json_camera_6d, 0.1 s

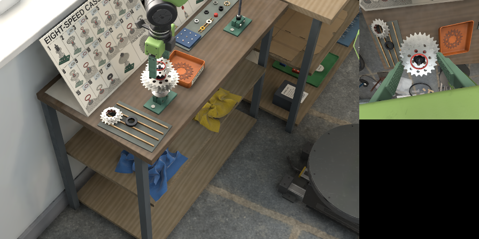R -63 -170 1754, -4 61 79, 42 -71 57, 82. Base. Camera 1427, 1 -63 -78
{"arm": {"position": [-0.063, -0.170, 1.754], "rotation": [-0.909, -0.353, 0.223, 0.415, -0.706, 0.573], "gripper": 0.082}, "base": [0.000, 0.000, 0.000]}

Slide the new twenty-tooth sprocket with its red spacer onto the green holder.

{"arm": {"position": [-0.064, -0.164, 1.762], "rotation": [-0.909, -0.354, 0.222, 0.415, -0.707, 0.573], "gripper": 0.076}, "base": [0.000, 0.000, 0.000]}
